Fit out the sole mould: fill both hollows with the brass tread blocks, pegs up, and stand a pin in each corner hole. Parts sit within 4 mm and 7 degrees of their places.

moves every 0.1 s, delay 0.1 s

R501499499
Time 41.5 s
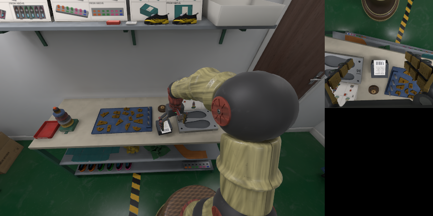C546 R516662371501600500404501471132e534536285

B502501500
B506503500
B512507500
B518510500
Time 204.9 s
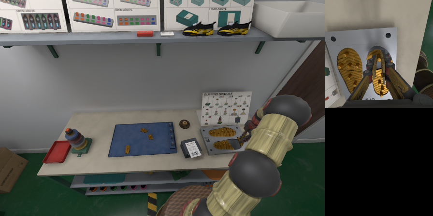C546 R649714376500600500507500400010e595576318

R499498499
hold
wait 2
R498497498
hold
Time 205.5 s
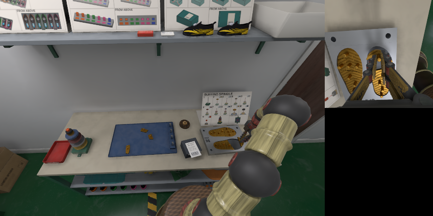C546 R650714376500600500507500400010e595576318

hold
hold
R499502500
R499507500500499500500
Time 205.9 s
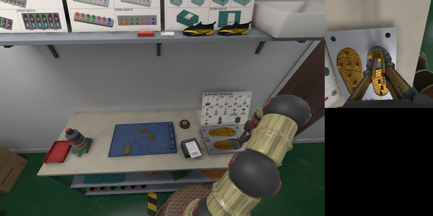C546 R649714376500600500507500400010e595575318

R499511500
R499511499
R499510499
R499508498
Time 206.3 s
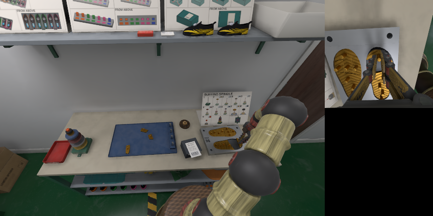C546 R649720377500600500508500400010e596578319

R500506499
R501505499
R502503499
R503501499
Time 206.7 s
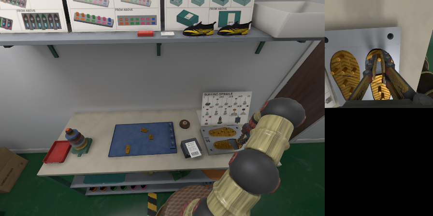C546 R649723377500600500508500400010e597581320

R503499499
hold
R500498499
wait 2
R500499499501500500511
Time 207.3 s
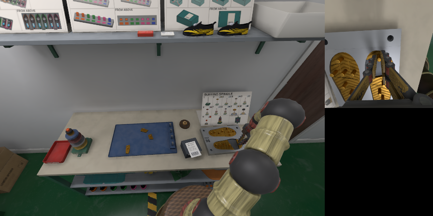C546 R651724377500600500508500400010e598582321

R500500499
Re505502506
R500500499500500500500
hold
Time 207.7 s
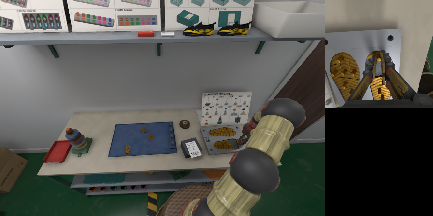C546 R651724377500600500508500400010e599582321

R499498499
R499490498
R498482498
R494470500500501500500
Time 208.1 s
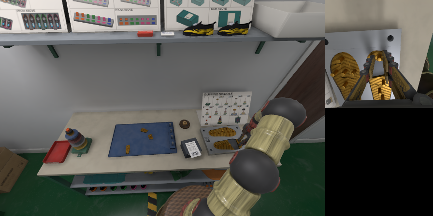C546 R651722377500600500508500400021e598581320

R486464500500502500500
R472466502500504500500
R459475502500506500500
R452486503499508501500
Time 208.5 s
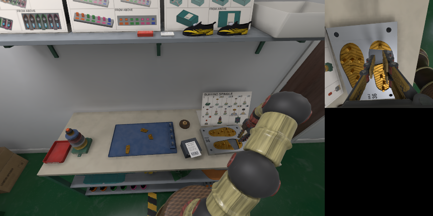C546 R643710378500600500504500400021e592572317

R451494504499510501500
R451499504500510501500
R451499504500510500500
R451498504500510501500
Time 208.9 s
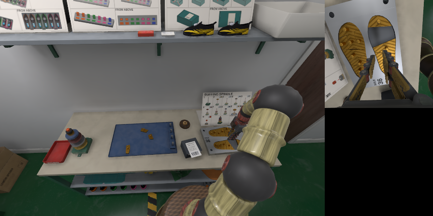C546 R624708380501600500490500400021e582566317

R451497504500510501500
R451498503500510501500
R451498503500510500500
R451498504500510501500
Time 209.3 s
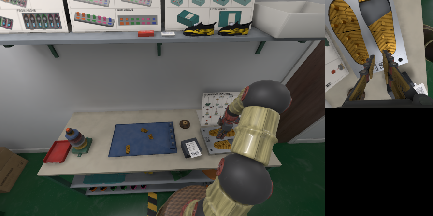C546 R604708382501600500476500403021e572562318

R450498504500510501500
R451499504500510501500
R451499503500510501500
R451498504500510501500
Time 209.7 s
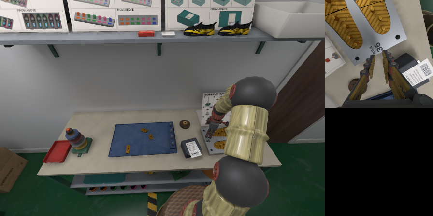C546 R584708384501600500462500407021e562559319

R451498504501510501500
R451498504501510501500
R451498504500510501500
R451498504500510501500
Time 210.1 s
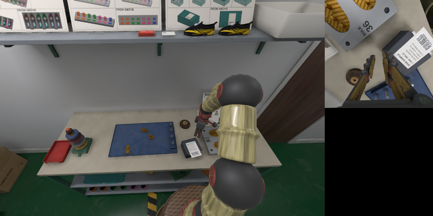C546 R564708386501600500450500414021e553558319

R451499504500510501500
R451499504500510501500
R451498504500510501500
R451498504500510501500
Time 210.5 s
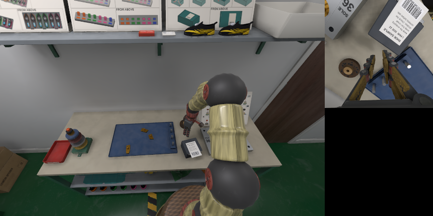C546 R544708389501600500438500422021e543558320

R451498504500510501500
R451498504500510501500
R451498505500510501500
R451498505500510501500
